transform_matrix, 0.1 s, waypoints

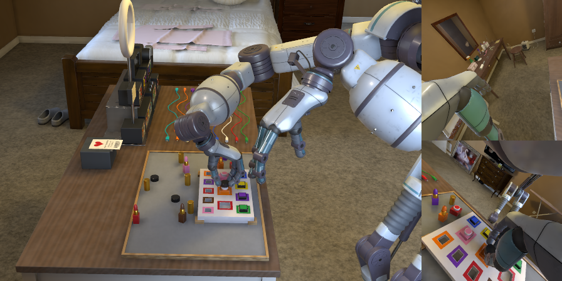R 651 -233 76, 0 0 -100, -99 13 0, 21, tips 22 37 153, 34 78 155, 9 77 154. L 749 258 431, 0 0 -100, -94 -34 0, 119, tips 22 14 152, 30 -130 154, 6 -130 154. Camera 1245 1068 962, -34 -82 -46, -93 38 2
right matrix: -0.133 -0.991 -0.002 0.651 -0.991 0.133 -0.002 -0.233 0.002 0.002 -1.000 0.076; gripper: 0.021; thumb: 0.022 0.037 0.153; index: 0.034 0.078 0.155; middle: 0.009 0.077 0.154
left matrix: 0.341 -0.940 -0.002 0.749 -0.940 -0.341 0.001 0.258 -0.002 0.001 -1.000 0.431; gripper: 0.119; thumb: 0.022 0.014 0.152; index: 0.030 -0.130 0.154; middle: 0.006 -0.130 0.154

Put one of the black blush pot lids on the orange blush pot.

right matrix: -0.134 -0.991 -0.001 0.651 -0.991 0.134 0.000 -0.232 0.000 0.001 -1.000 0.069; gripper: 0.006; thumb: 0.024 0.053 0.149; index: 0.033 0.071 0.153; middle: 0.009 0.071 0.152
left matrix: 0.332 -0.943 0.004 0.749 -0.943 -0.332 -0.003 0.258 0.004 -0.002 -1.000 0.430
